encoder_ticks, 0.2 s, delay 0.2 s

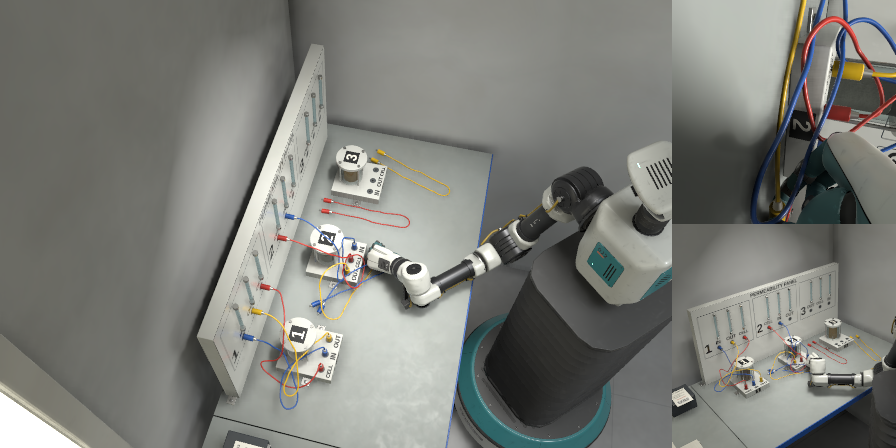R joints 10 13 81 -50 -81 21, 392 -488 12, -48 -66 -58, 81 -59 1, 1, tips 13 35 124, 16 59 126, 6 44 67, -10 40 59, -21 40 54. Torso joints 312. Base. Camera 1001 314 1762, -26 -46 -85, -86 51 -1
2160,2198,2969,1479,1128,2293,1,13,35,124,16,59,126,6,44,67,-10,40,59,-21,40,54,312,0,0,2048

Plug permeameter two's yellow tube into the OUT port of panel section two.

2162,2201,2990,1488,1113,2274,0,18,63,112,21,29,111,6,44,63,-11,42,56,-21,41,51,312,0,0,2048
